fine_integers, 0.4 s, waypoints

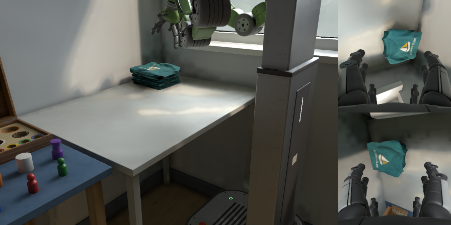R 495 -195 260, 37 13 -92, -93 -2 -37, 126, tips 18 -74 147, 18 74 147, -18 74 147, -18 -74 147. L 492 -65 261, 38 -12 -92, 93 1 38, 126, tips 18 74 147, 18 -74 146, -18 -74 147, -18 74 146. Base. Camera -484 1065 455, 61 -71 -36, -76 -65 -3
49464,-19458,26006,-20026,19182,-2581,12610,1818,-7398,14701,1842,7415,14684,-1842,7396,14687,-1842,-7407,14681,49239,-6469,26112,19679,19513,2695,12610,1811,7381,14678,1842,-7400,14615,-1842,-7383,14662,-1842,7416,14623,0,0,0

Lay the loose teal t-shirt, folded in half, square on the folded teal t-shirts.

done
